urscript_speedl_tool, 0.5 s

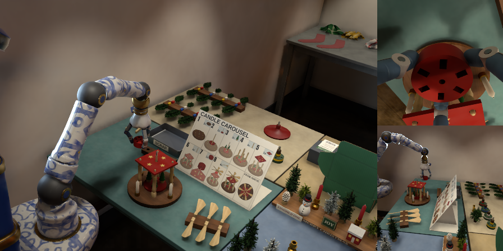R -127 1025 1559, 0 100 1, 100 0 -5, 54, tips 0 -33 145, 31 18 146, -31 19 146. Base. Camera 1937, 4 51 86, 100 -9 0

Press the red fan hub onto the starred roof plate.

speedl(in_tool([-0.153, 0.116, -0.139, -0.01, -0.01, 0.02]), a=5)
rq_move(184)
set_thumb([0.000, 0.000, 0.000])
set_index([-0.003, 0.001, -0.001])
set_middle([-0.002, -0.003, -0.001])
set_base([0.000, 0.000, 0.000])
